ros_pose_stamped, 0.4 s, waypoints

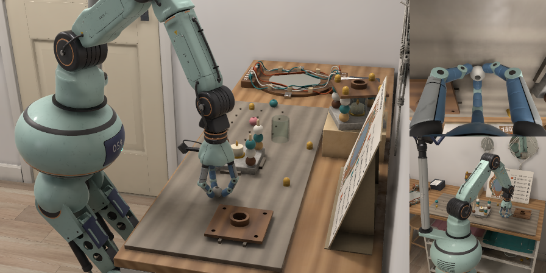R 438 -217 812, -1 0 -100, 51 86 -1, 23, tips 0 -20 145, 17 9 145, -17 9 146. Base. Camera 832 -1617 1640, -26 87 -42, 96 27 -3
pose: {position: {x: 0.4378, y: -0.2167, z: 0.8123}, orientation: {x: -0.263, y: -0.965, z: 0.002, w: 0.003}}
gripper: {position: 0.0225}
thumb: {thumb_x: 0.0000, thumb_y: -0.0196, thumb_z: 0.1450}
index: {index_x: 0.0166, index_y: 0.0086, index_z: 0.1450}
middle: {middle_x: -0.0172, middle_y: 0.0093, middle_z: 0.1456}
base: {forward: 0.0000, left: 0.0000, turn_left: 0.000}

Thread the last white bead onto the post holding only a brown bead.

pose: {position: {x: 0.4322, y: -0.1853, z: 0.8636}, orientation: {x: -0.263, y: -0.965, z: 0.002, w: 0.002}}
gripper: {position: 0.0076}
thumb: {thumb_x: 0.0000, thumb_y: -0.0107, thumb_z: 0.1407}
index: {index_x: 0.0037, index_y: 0.0035, index_z: 0.1384}
middle: {middle_x: -0.0032, middle_y: 0.0015, middle_z: 0.1381}
